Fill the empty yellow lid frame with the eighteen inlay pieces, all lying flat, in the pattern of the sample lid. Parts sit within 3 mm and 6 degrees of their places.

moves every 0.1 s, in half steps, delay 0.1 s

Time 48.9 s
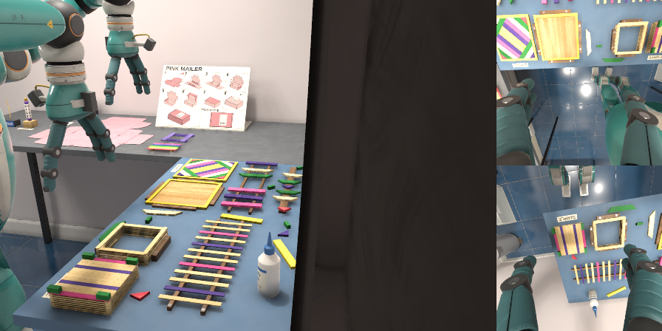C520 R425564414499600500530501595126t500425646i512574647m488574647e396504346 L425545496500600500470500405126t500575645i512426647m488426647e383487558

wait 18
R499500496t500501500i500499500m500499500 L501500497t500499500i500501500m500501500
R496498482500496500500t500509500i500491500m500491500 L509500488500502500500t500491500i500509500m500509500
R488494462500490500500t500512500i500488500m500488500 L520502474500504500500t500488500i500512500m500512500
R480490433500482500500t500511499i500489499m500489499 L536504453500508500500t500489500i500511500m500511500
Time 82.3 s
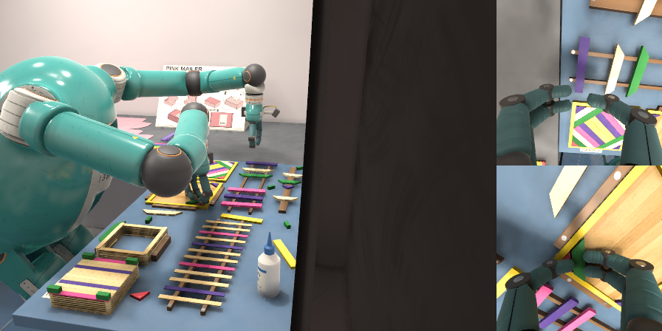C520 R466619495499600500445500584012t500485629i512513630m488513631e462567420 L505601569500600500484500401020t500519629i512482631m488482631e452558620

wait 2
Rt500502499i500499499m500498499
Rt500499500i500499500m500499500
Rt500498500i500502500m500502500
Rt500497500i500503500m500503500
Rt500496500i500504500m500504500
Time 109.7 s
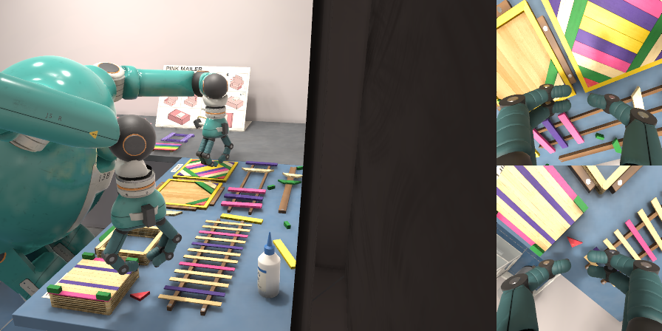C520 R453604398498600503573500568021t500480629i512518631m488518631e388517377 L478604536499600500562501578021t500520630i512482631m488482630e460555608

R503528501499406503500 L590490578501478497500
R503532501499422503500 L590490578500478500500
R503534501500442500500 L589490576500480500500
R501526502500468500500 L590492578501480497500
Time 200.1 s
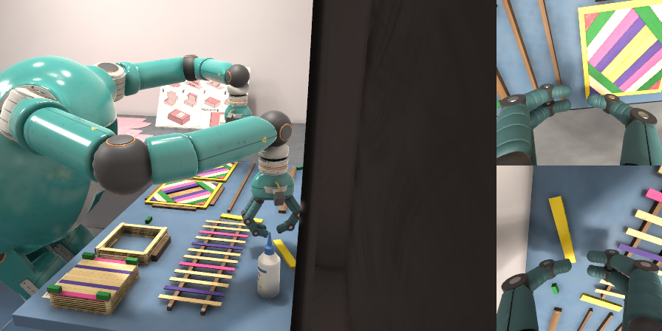C520 R513613440499600500402499480020t500481629i512518631m488518631e450557399 L492601562500600499407500537020t500520630i512482631m488482631e449543624

R504504501
hold
hold
R500500500
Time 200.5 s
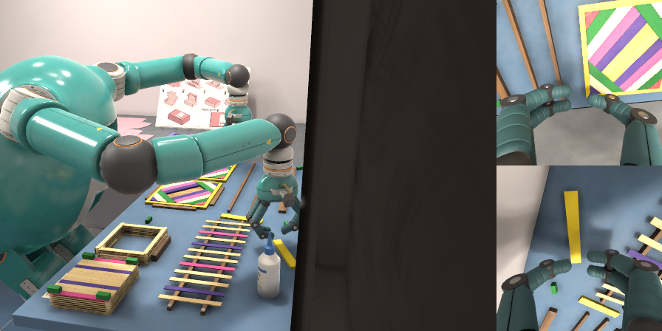C520 R514614441500600500404500473020t500481629i512518631m488518631e451557400 L492601562500600500407500537020t500520630i512482631m488482631e449543624

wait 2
R503510497
R508522493
R506528494
R503526497
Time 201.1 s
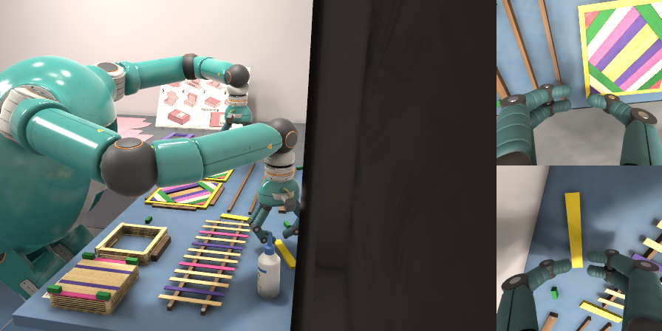C520 R515617440500600500404500473020t500481629i512518631m488518631e452558401 L492601562500600500407500537020t500520630i512482631m488482631e449543624

R500520500
R501512502
R500506500
hold
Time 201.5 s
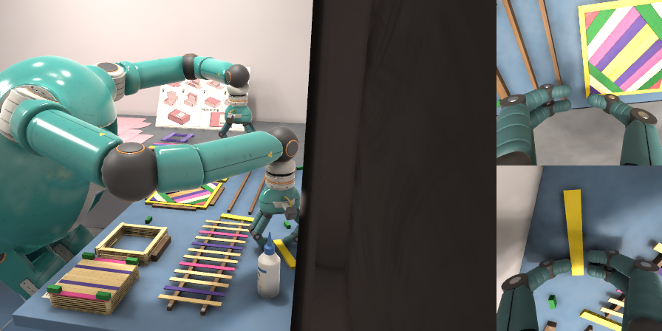C520 R515621440500600500404500473020t500481629i512518631m488518631e452560401 L492601562500600500407500537020t500520630i512482631m488482631e449543624

hold
hold
Rt500506501i500495500m500494500
hold
Rt500505500i500495500m500494500
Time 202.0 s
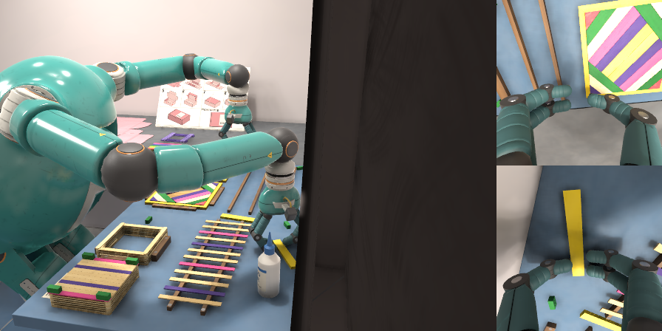C520 R515621440500600500404500473015t500484630i512516631m488515631e451560401 L492601562500600500407500537020t500520630i512482631m488482631e449543624

Rt500499499i500495499m500499499
Rt500500498i500499499m500498498
Rt500503497i500498498m500497498
R496494506500504500500i500499499
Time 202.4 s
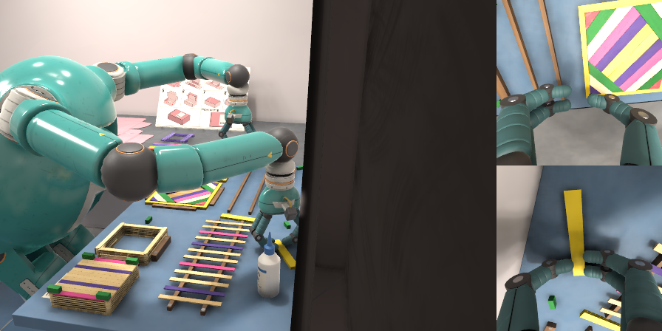C520 R515621440500600500404500473012t500484630i512513631m488513630e451560401 L492601562500600500407500537020t500520630i512482631m488482631e449543624

R489480517500508500500
R472470540500518500500
R449468571500534500500
R433474592501546502500m500497499
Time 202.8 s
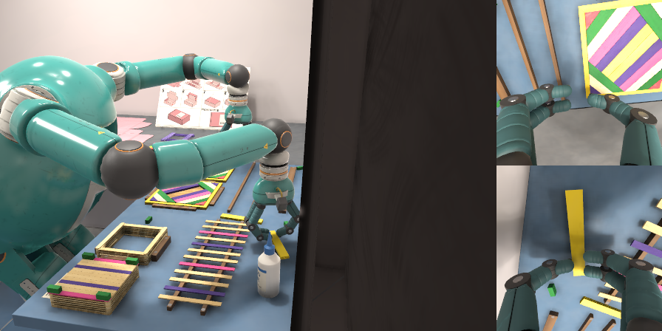C520 R511617446500600500401500483012t500484629i512513630m488513630e451559401 L492601562500600500407500537020t500520630i512482631m488482631e449543624

R429482598503548501500
R426490601503550501500e517504524
R426494601501550502500
R427496599501552502500
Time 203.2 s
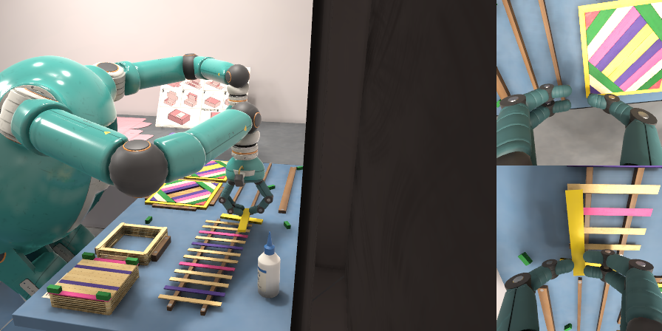C520 R496613467501600500402501518012t500484629i512513630m488513631e454560404 L492601562500600500407500537020t500520630i512482631m488482631e449543624

R429498598501550502500
R429500598501550502500
R430502600503550501500
R430504600503550501500e530514576
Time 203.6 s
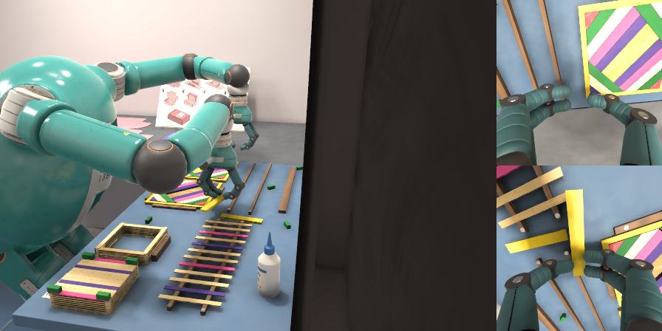C520 R480612489500600500415501553012t500484629i512513630m488513631e460563415 L492601562500600500407500537020t500520630i512482631m488482631e449543624

R429508598501550502500e530496583
R435510590501546502500e525496580
R447512572501538502500
R464512547501526502500
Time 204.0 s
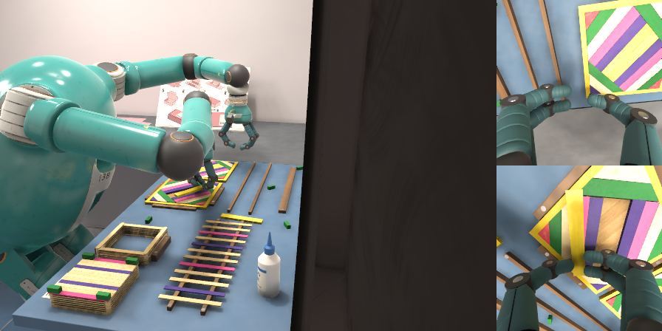C520 R466614509500600500437500578012t500484629i512513630m488513631e466564433 L492601562500600500407500537020t500520630i512482631m488482631e449543624

R484508525502514499500
R495506508
R499504503
hold
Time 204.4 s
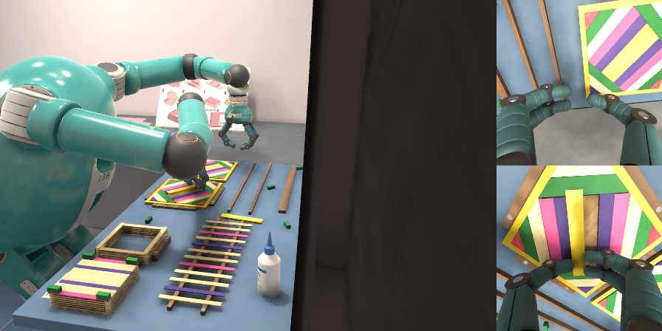C520 R462616514501600500445500583012t500484629i512513630m488513631e467567439 L492601562500600500407500537020t500520630i512482631m488482631e449543624

hold
hold
Rt500503499m500496498
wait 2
R500504500498502505500
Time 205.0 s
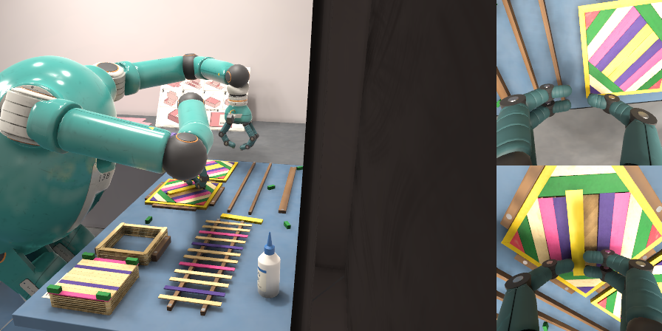C520 R462616514500600500445500583012t500484630i512513630m488513631e467567439 L492601562500600500407500537020t500520630i512482631m488482631e449543624

R499510503495502508500
R499512503494500506500
R501510502497500503500
R503506503
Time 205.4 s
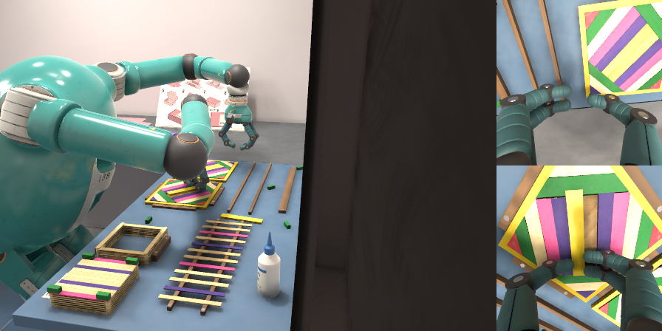C520 R462617514496600497446500584012t500484630i512513630m488513631e467568441 L492601562500600500407500537020t500520630i512482631m488482631e449543624

R505504502
R503502503503500497500
R500502500505500492500
R501502496
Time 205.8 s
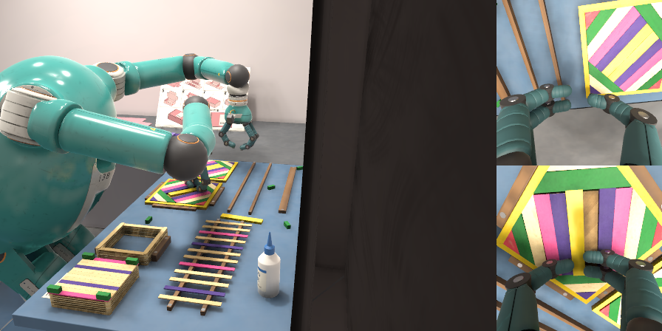C520 R463618514496600498446500584012t500484630i512513630m488513631e467568441 L492601562500600500407500537020t500520630i512482631m488482631e449543624

R502502493
hold
hold
hold
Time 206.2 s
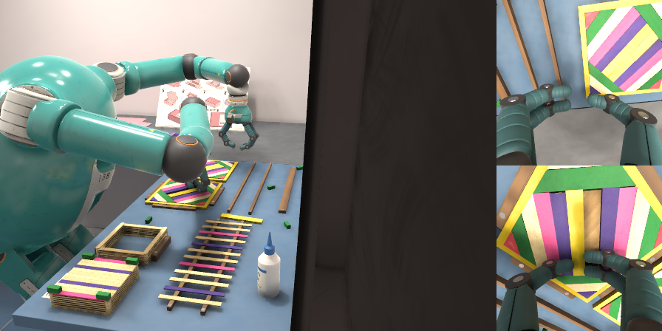C520 R463619514499600499446500584012t500484630i512513630m488513631e467568440 L492601562500600500407500537020t500520630i512482631m488482631e449543624

Rt500501500i500499500m500498499
Rt500499500i500499500m500499500
Rt500498500i500502500m500502500
Rt500497500i500503500m500503500
R500500500t500496500i500504500m500504500
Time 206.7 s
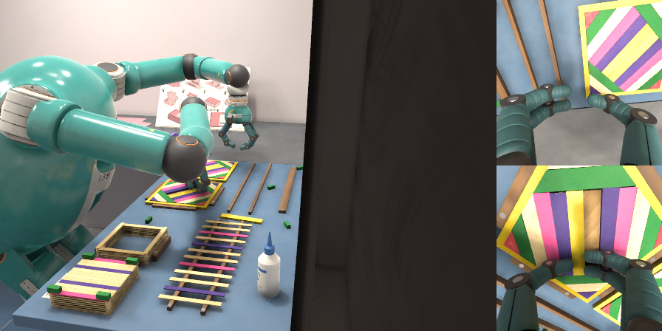C520 R463619514499600499446500584013t500484629i512514631m488514631e467568440 L492601562500600500407500537020t500520630i512482631m488482631e449543624

hold
hold
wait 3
R504492494500502500500
R510478486500508500500
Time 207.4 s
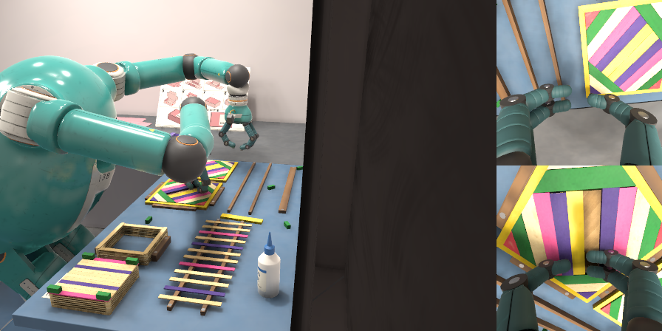C520 R463619514499600499446500584020t500480629i512517631m488517631e467568440 L492601562500600500407500537020t500520630i512482631m488482631e449543624

R525470463499524498500i500501500m500501500
R546470432497544499500t500501500
R563476409497556499500
R568484401497560499500
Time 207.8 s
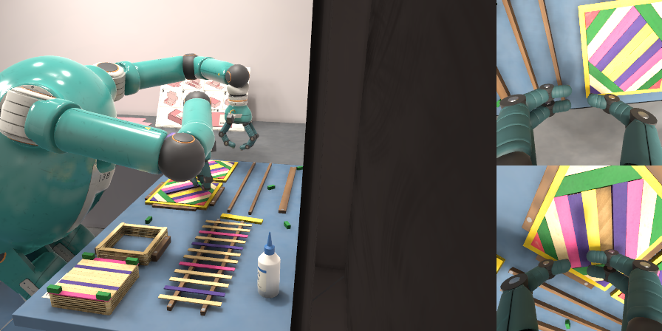C520 R469613506500600499461501592020t500480629i512518631m488518631e466565432 L492601562500600499407501537020t500520630i512482631m488482631e449543624

R567494402496562499500
R568502401496562499500
R562508412496556499500
R551510429496546499500
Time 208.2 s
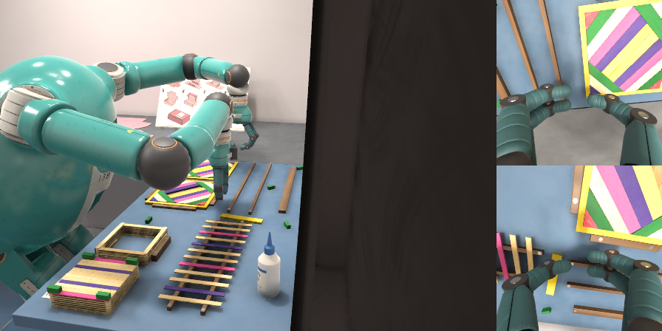C520 R483612484499600496505504600020t500481629i512518631m488518631e461563416 L492601562500600499407501537020t500520630i512482631m488482631e449543624

R532510454497530499500
R517508477499516498500
R505508492
R501504497
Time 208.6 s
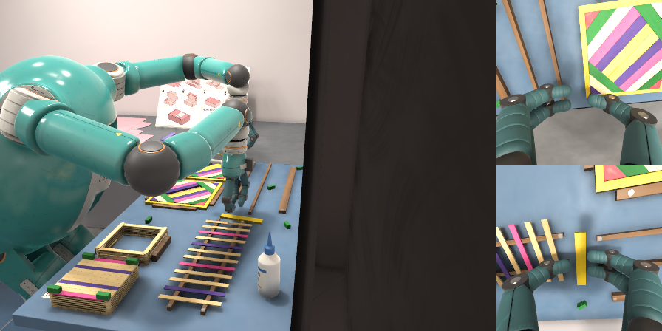C520 R491614473498600495530506595020t500481629i512518631m488518631e457562410 L492601562500600500407500537020t500520630i512482631m488482631e449543624

hold
hold
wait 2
R503510503
R508520505500502500500
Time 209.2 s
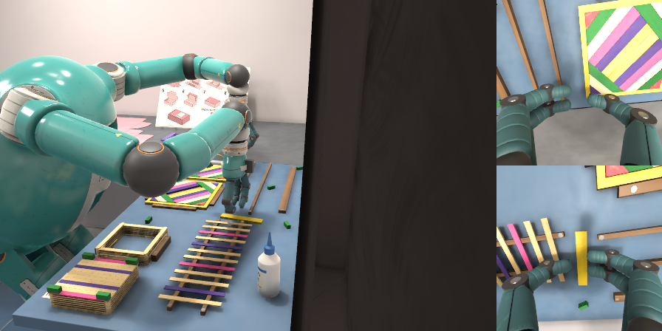C520 R491614473499600494530506595020t500481629i512518631m488518631e457563410 L492601562500600500407500537020t500520630i512482631m488482631e449543624

R506526504
R503524503
R500520500
R500512500
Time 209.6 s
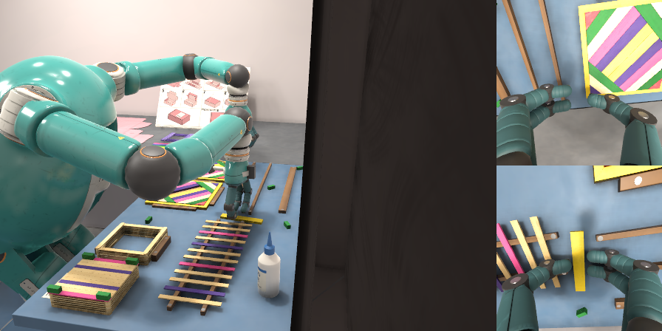C520 R492619474498600494531506595020t500481629i512518631m488518631e458565411 L492601562500600500407500537020t500520630i512482631m488482631e449543624

R500506500
hold
hold
Rt500505500i500495500m500495500
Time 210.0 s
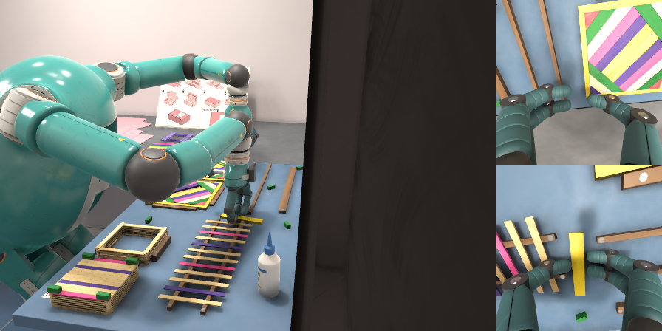C520 R492620474498600494531506595020t500481629i512518631m488518631e457566411 L492601562500600500407501537020t500520630i512482631m488482631e449543624

hold
Ri500495500m500495500
Rt500503501i500495500m500495500
Rt500499499i500499499m500499499
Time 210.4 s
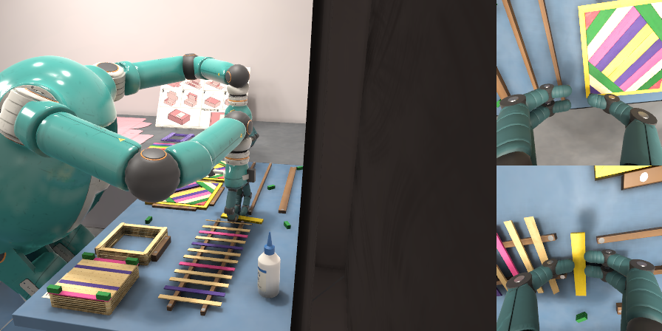C520 R492621474498600494531506595012t500485629i512514631m488514631e457566411 L492601562500600500407500537020t500520630i512482631m488482631e449543624

Rt500502497i500498498m500498498
R497494503500498500500
R491478510500494500500t500504498i500498499m500498499
R472468527500482500500e509480507
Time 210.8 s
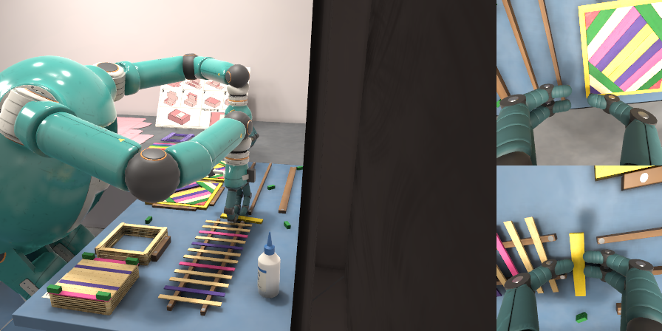C520 R492620474498600494531506595012t500484629i512513630m488513630e457566411 L492601562500600500407500537020t500520630i512482631m488482631e449543624

R446468549500466500500
R426472567502454499500m500497499
R418480574503450501500
R420490573503450501500e523482547
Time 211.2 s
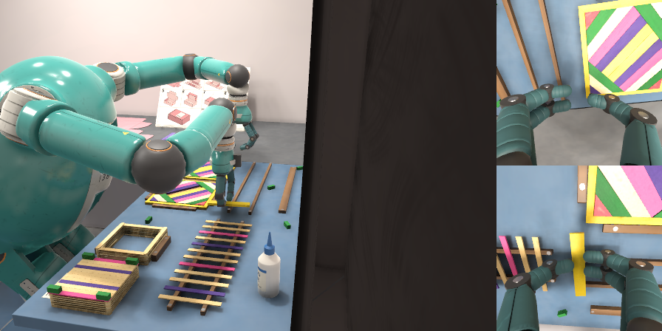C520 R482613483500600495508505600012t500484629i512513630m488513631e460563415 L492601562500600500407500537020t500520630i512482631m488482631e449543624

R421498575503450501500e526480554
R421502575503450501500e523496564
R416506575501450502500
R428508566503456501500
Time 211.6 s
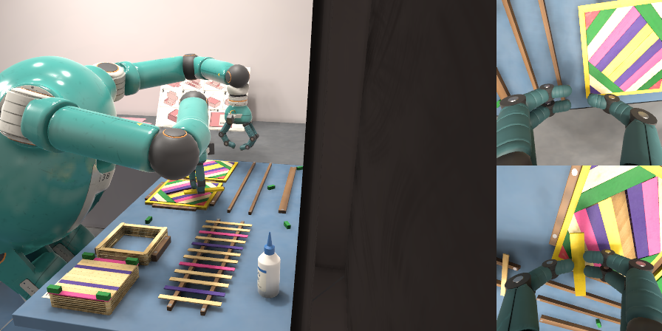C520 R464612500501600497471503596012t500484629i512513630m488513631e465561427 L492601562500600500407500537020t500520630i512482631m488482631e449543624

R444514552503464501500
R464514534501476502500
R481512518501488502500
R494508506
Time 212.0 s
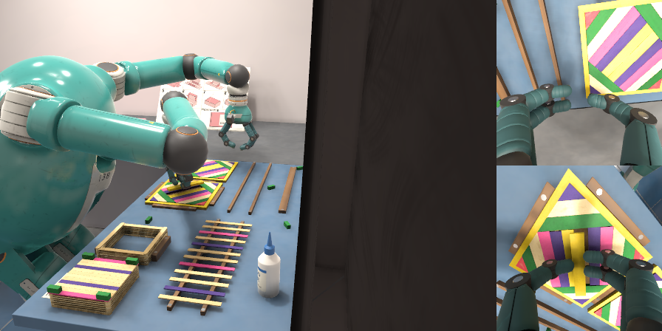C520 R452615511501600498447502584012t500484629i512513630m488513631e468564440 L492601562500600500407500537020t500520630i512482631m488482631e449543624

hold
hold
R500500500
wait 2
R501504497497500503500
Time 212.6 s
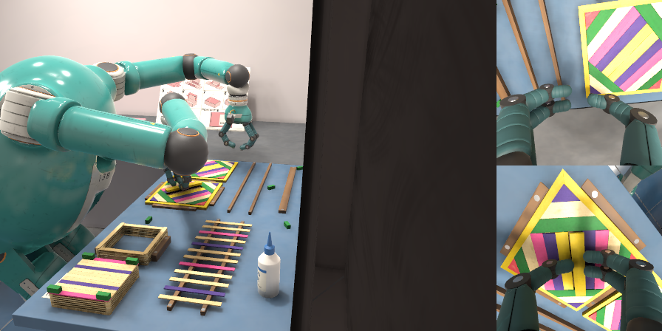C520 R451616512501600499445502584012t500484629i512513630m488513631e468565440 L492601562500600500407500537020t500520630i512482631m488482631e449543624

R502506495496500508500
R501508496
R501508497497500503500
R503508501
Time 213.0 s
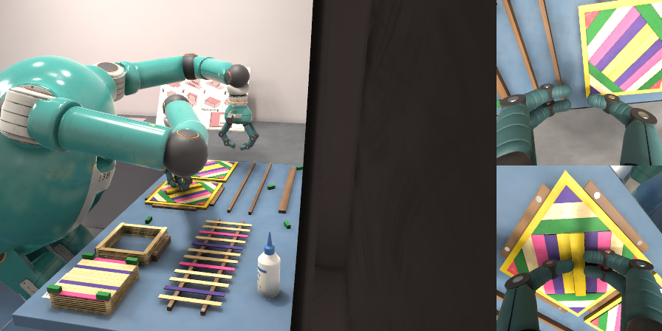C520 R451617511497600497445501584012t500484629i512513630m488513631e467565440 L492601562500600500407500537020t500520630i512482631m488482631e449543624

R506504504500500500500
R503504503503500497500
R500504500505500492500
R497504499
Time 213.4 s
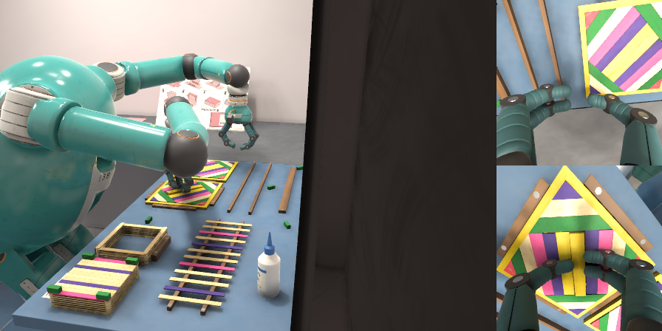C520 R452618512499600497445502584012t500484629i512513630m488513631e467566440 L492601562500600500407500537020t500520630i512482631m488482631e449543624

hold
hold
Rt500503498i500498500m500498499
Rt500501500i500499500m500499500
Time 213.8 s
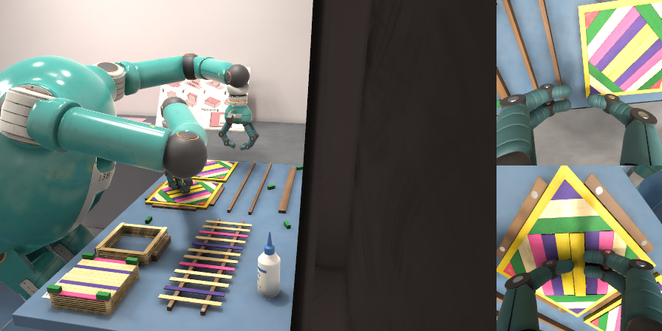C520 R452618512501600498445502584012t500484629i512513630m488513631e467566440 L492601562500600500407500537020t500520630i512482631m488482631e449543624

Rt500499500i500501500m500501500
Rt500498500i500503500m500502500
Rt500496500i500504500m500504500
Rt500495500i500505500m500505500
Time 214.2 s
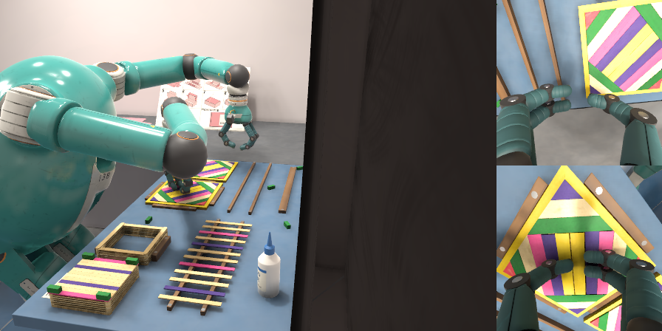C520 R452618512500600498445502584014t500483629i512515630m488514631e467566440 L492601562500600500407500537020t500520630i512482631m488482631e449543624

Rt500489501i500514500m500514500
Rt500487501i500515500m500516500
Ri500513500m500514500
Rt500493501i500509500m500510500
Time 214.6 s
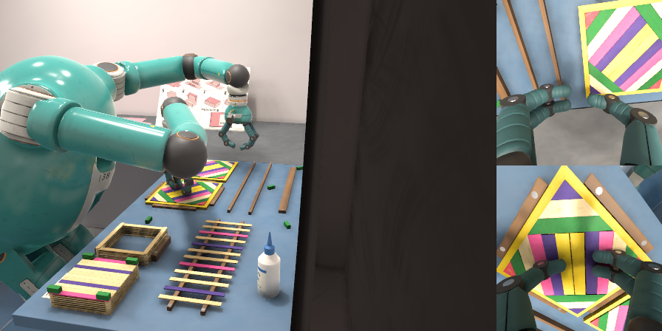C520 R451618512500600498445502584039t500472630i512527630m488528630e467566440 L492601562500600500407500537020t500520630i512482631m488482631e449543624

Rt500495501i500506500
Ri500502500m500502500
R501498497t500498500
R505486490t500499499i500499500m500499500
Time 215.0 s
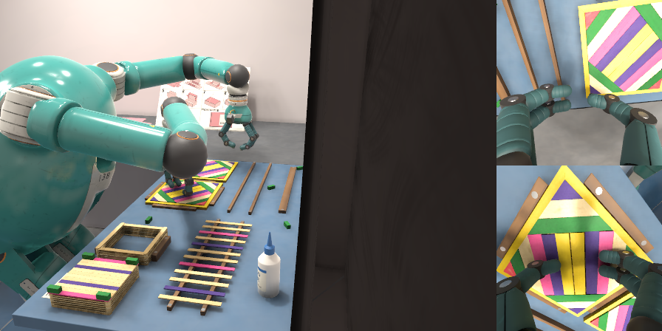C520 R451618512500600498445502584050t500466630i512534630m488534630e467566440 L492601562500600500407500537020t500520630i512482631m488482631e449543624

R513472478t500501499i500498500m500498500
R530460453t500502499i500497500m500497500
R546452428t500502500
R556454414t500502500
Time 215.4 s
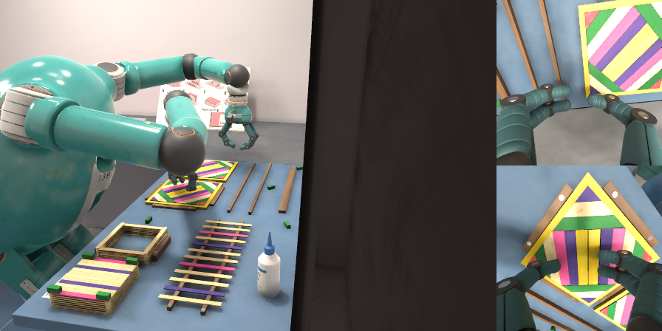C520 R456612504500600499445501584048t500467629i512531630m488532630e467562434 L492601562500600499407501537020t500520630i512482631m488482631e449543624

R558458409500500500500
R558464407
R558466407500500500500
R558468409
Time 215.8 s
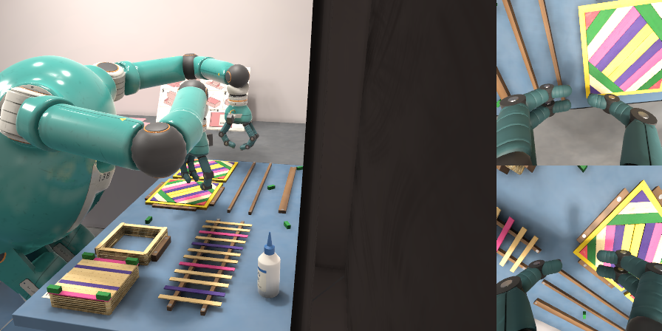C520 R469603485500600499445501584045t500468629i512531630m488531630e460555414 L492601562500600499407501537020t500520630i512482631m488482631e449543624

R562470405
R560476406500500500500
R558478409e459474451
R551484424
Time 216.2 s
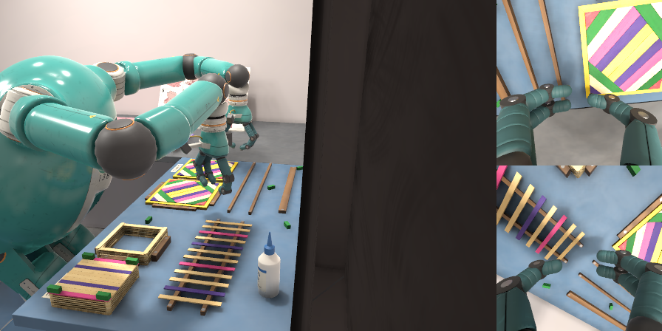C520 R482597464500600500445500584045t500469629i512531630m488531630e451550399 L492601562500600499407501537020t500520630i512482631m488482631e449543624

R537492444
R524498466
R511502483
R504504494
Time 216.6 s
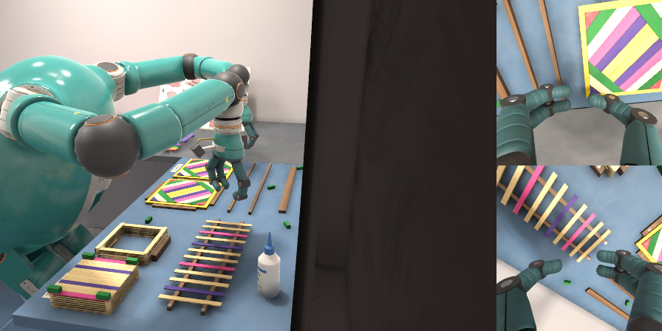C520 R489595454500600500445500584045t500468629i512531630m488531630e446547394 L492601562500600500407500537020t500520630i512482631m488482631e449543624

hold
R500500500
hold
hold
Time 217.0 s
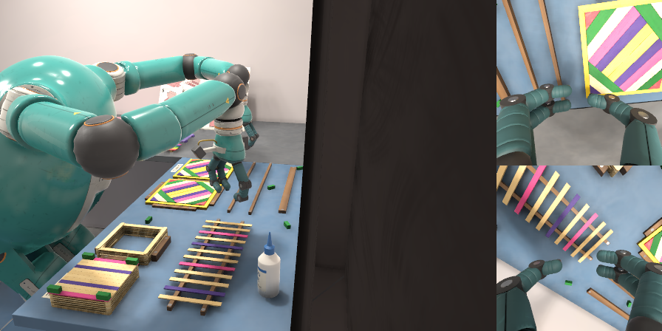C520 R489596453500600500445500584045t500468629i512531630m488531630e446547393 L492601562500600500407500537020t500520630i512482631m488482631e449543624

hold
hold
hold
hold
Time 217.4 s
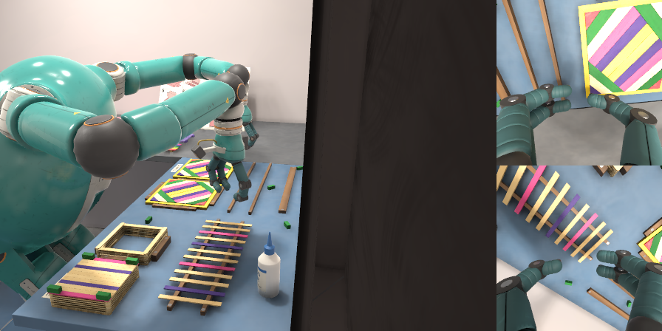C520 R489596453500600500445500584045t500468629i512531630m488531630e446547393 L492601562500600500407500537020t500520630i512482631m488482631e449543624

done
